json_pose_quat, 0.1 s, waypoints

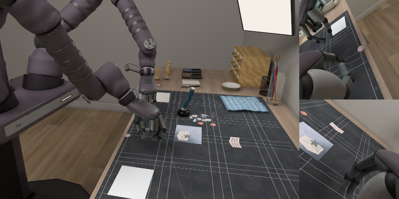R 585 6 62, 8 4 -100, 98 17 9, 18, tips 15 26 139, 24 59 141, 6 59 140, -9 32 70, -22 32 63. L 481 237 48, 0 0 -100, -34 94 0, 0, tips 32 -81 95, 22 -121 138, 5 -32 67, -9 -30 61, -22 -31 56. Camera 828 -732 509, -29 88 -37, 95 32 2
{"right": {"position": [0.585, 0.006, 0.062], "rotation": [0.021, 0.644, 0.764, 0.040], "gripper": 0.018, "thumb": [0.015, 0.026, 0.139], "index": [0.024, 0.059, 0.141], "middle": [0.006, 0.059, 0.140], "ring": [-0.009, 0.032, 0.070], "little": [-0.022, 0.032, 0.063]}, "left": {"position": [0.481, 0.237, 0.048], "rotation": [0.001, -0.171, 0.985, -0.002], "gripper": 0.000, "thumb": [0.032, -0.081, 0.095], "index": [0.022, -0.121, 0.138], "middle": [0.005, -0.032, 0.067], "ring": [-0.009, -0.030, 0.061], "little": [-0.022, -0.031, 0.056]}}

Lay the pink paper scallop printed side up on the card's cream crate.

{"right": {"position": [0.529, 0.052, 0.055], "rotation": [0.018, 0.649, 0.759, 0.036], "gripper": 0.019, "thumb": [0.015, 0.025, 0.140], "index": [0.024, 0.059, 0.140], "ring": [-0.009, 0.032, 0.071]}, "left": {"position": [0.505, 0.313, 0.049], "rotation": [0.000, -0.176, 0.984, 0.002], "middle": [0.005, -0.031, 0.068]}}
